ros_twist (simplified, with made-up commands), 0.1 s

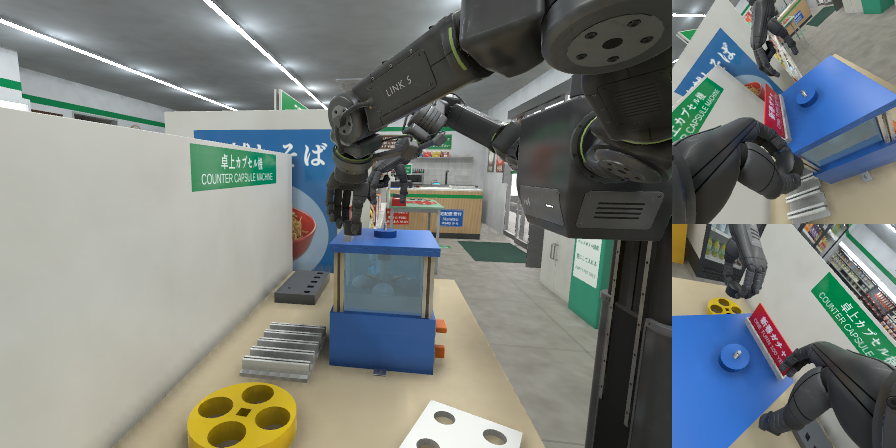R 422 -72 1080, 0 -1 -100, 92 39 -1, 57, tips 13 4 105, 20 74 106, 5 74 105, -8 34 55, -18 33 50. L 478 147 1048, 3 -2 -100, -25 97 -2, 24, tips 13 -22 104, 18 -59 106, 3 -58 105, -11 -53 102, -23 -54 92. Base. Camera 414 775 1142, 15 -98 -14, -99 -15 1

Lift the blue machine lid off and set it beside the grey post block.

right_twist: {linear: {x: 0.007, y: 0.173, z: -0.024}, angular: {x: 0.02, y: 0.04, z: -0.86}}
right_gripper: {position: 0.058}
right_thumb: {thumb_x: 0.000, thumb_y: 0.000, thumb_z: 0.000}
right_index: {index_x: 0.000, index_y: 0.000, index_z: 0.000}
right_middle: {middle_x: 0.000, middle_y: 0.000, middle_z: 0.000}
right_ring: {ring_x: 0.000, ring_y: 0.000, ring_z: 0.000}
right_little: {little_x: 0.000, little_y: 0.000, little_z: 0.000}
left_twist: {linear: {x: 0.037, y: 0.098, z: -0.211}, angular: {x: 0.01, y: -0.05, z: 0.00}}
left_gripper: {position: 0.009}
left_thumb: {thumb_x: 0.000, thumb_y: 0.000, thumb_z: 0.000}
left_index: {index_x: 0.000, index_y: 0.000, index_z: 0.000}
left_middle: {middle_x: 0.000, middle_y: 0.000, middle_z: 0.000}
left_ring: {ring_x: 0.000, ring_y: 0.000, ring_z: 0.000}
left_little: {little_x: 0.000, little_y: 0.000, little_z: 0.000}
cmd_vel: {linear: {x: 0.000, y: 0.000}, angular: {z: 0.00}}
